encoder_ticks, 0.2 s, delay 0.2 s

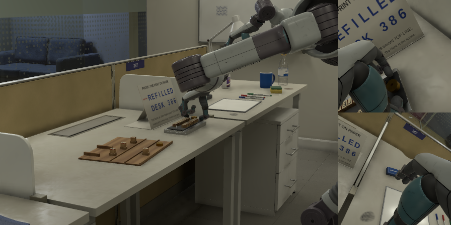R joints 77 55 -34 129 52 -97 51, 647 -248 288, 0 0 -100, 100 0 0, 119, tips 21 -14 152, 30 130 154, 6 130 155. L joints 94 34 -89 109 29 -83 90, 718 34 24, 1 0 -100, -98 -17 -1, 30, tips 24 -23 135, 25 -91 136, 8 -54 86. Torso joints 420. Base. Camera -602 2032 555, 58 -79 -20, -81 -59 0
2926,2677,1657,3517,2635,941,2626,119,21,-14,152,30,130,154,6,130,155,3120,2435,1038,3283,2378,1103,3067,30,24,-23,135,25,-91,136,8,-54,86,420,0,0,2048

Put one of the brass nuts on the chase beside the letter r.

2927,2674,1655,3513,2634,941,2624,119,21,-14,152,30,130,154,6,130,155,3120,2435,1038,3279,2380,1106,3065,50,21,-7,154,21,-106,155,8,-54,93,420,0,0,2048
